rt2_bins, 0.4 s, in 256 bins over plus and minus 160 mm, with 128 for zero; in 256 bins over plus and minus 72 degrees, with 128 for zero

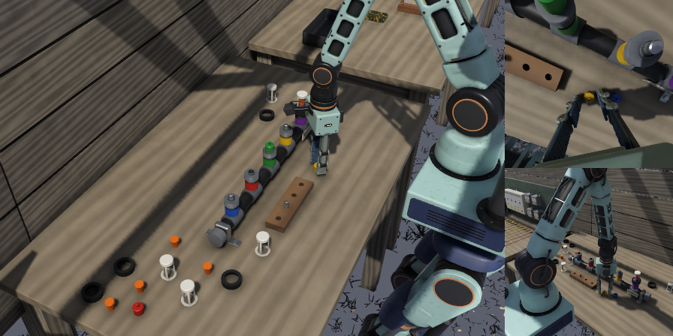R 379 -4 31, 0 0 -100, 70 -71 0, 37. Base. Camera -97 1059 1004, 41 -64 -65, -85 -53 -1

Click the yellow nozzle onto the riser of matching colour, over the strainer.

0 128 128 125 128 128 128 186 128 128 128
